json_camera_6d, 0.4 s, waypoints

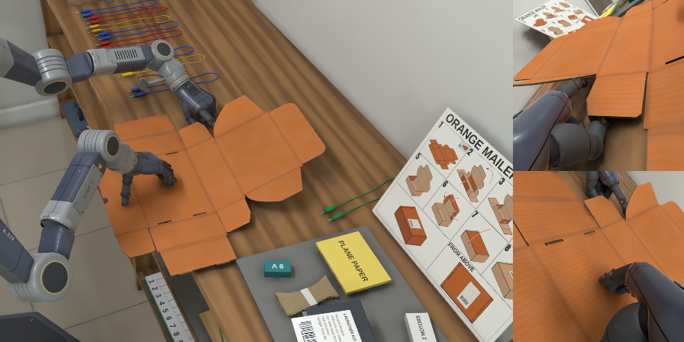R -266 42 1631, -3 75 66, 67 -47 57, 96, tips 15 -12 123, 21 106 124, 5 104 125, -13 107 122, -28 104 102. L -147 -104 1863, 19 85 49, -75 -19 63, 0, tips 35 -78 87, 32 -142 98, 5 -40 64, -10 -38 59, -21 -38 55. Base. Camera 1925, 4 -76 -65
{"right": {"position": [-0.266, 0.042, 1.631], "rotation": [-0.739, -0.458, 0.494, 0.674, -0.472, 0.569], "gripper": 0.096, "thumb": [0.015, -0.012, 0.123], "index": [0.021, 0.106, 0.124], "middle": [0.005, 0.104, 0.125], "ring": [-0.013, 0.107, 0.122], "little": [-0.028, 0.104, 0.102]}, "left": {"position": [-0.147, -0.104, 1.863], "rotation": [-0.630, 0.487, -0.604, -0.753, -0.195, 0.629], "gripper": 0.000, "thumb": [0.035, -0.078, 0.087], "index": [0.032, -0.142, 0.098], "middle": [0.005, -0.040, 0.064], "ring": [-0.010, -0.038, 0.059], "little": [-0.021, -0.038, 0.055]}, "base": [0.000, 0.000, 0.000]}

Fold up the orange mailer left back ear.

{"right": {"position": [-0.270, 0.056, 1.639], "rotation": [-0.741, -0.461, 0.488, 0.668, -0.425, 0.611], "gripper": 0.096, "thumb": [0.015, -0.012, 0.123], "index": [0.021, 0.106, 0.124], "middle": [0.005, 0.106, 0.127], "ring": [-0.013, 0.107, 0.122], "little": [-0.028, 0.104, 0.102]}, "left": {"position": [-0.144, -0.104, 1.862], "rotation": [-0.639, 0.483, -0.599, -0.745, -0.195, 0.638], "gripper": 0.000, "thumb": [0.028, -0.089, 0.070], "index": [0.016, -0.149, 0.090], "middle": [0.005, -0.040, 0.064], "ring": [-0.010, -0.038, 0.059], "little": [-0.021, -0.038, 0.055]}, "base": [0.000, 0.000, 0.000]}
